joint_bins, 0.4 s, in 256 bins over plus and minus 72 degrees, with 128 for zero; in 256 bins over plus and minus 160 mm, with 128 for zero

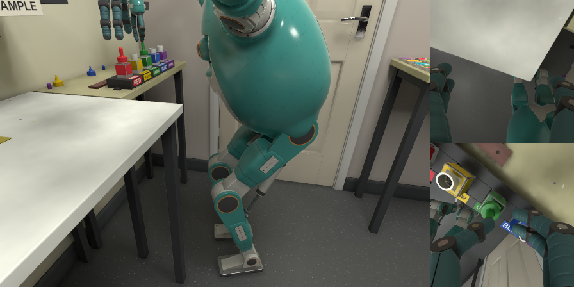R joints 140 98 -97 125 -68 88 -58, 403 -287 949, 0 1 -100, 38 -93 -1, 22, tips 0 -18 143, 12 21 146, -12 21 146. L joints 140 94 -79 129 -57 97 -22, 356 241 1016, 0 0 -100, 0 -100 0, 126, tips 0 75 145, 12 -74 147, -12 -74 147. Torso joints 366. Base. Camera 210 879 1056, -9 -88 -46, -100 10 1

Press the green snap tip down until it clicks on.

128 128 128 128 128 128 128 79 128 125 129 128 128 128 128 128 128 128 128 128 128 128 128 128 255 128 128 128 128 128 128 128 128 128 128 128 128 128
